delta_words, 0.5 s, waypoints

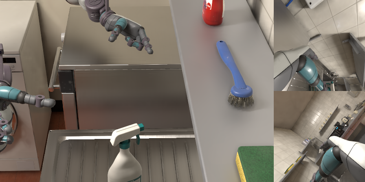R -243 669 791, 87 -3 -49, -49 -11 -86, 119, tips 21 -14 152, 30 130 154, 6 130 155. L -12 790 1312, 6 2 -100, -92 -38 -6, 81, tips 22 12 152, 21 -125 154, 8 -54 93. Camera 1115, 0 60 80, 100 -1 0

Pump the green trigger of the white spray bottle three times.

R right 1 down 1 near 1 tipaway 0 L left 20 down 28 near 113 tipaway 7 ccw 4 tipleft 3 close 2t500497500i500499500m500500499
